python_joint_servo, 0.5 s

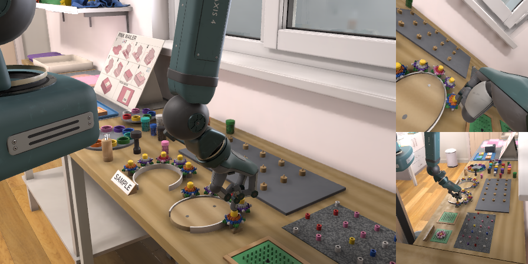R joints 24 55 137 -49 5, 412 -140 802, 2 5 -100, 88 -48 0, 0, tips 22 44 81, 17 47 124, 6 44 75. Torso joints 717. Camera -199 -489 1207, 77 55 -34, 58 -82 -1
arm.servo_j([0.427, 0.962, 2.385, -0.851, 0.091])
arm.gripper.move(0.000)
arm.move_thumb(0.022, 0.044, 0.081)
arm.move_index(0.017, 0.047, 0.124)
arm.move_middle(0.006, 0.044, 0.075)
torso.move(0.717)

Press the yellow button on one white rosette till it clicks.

arm.servo_j([0.382, 0.912, 2.342, -0.758, 0.088])
arm.move_thumb(0.021, 0.044, 0.081)
arm.move_index(0.017, 0.049, 0.125)
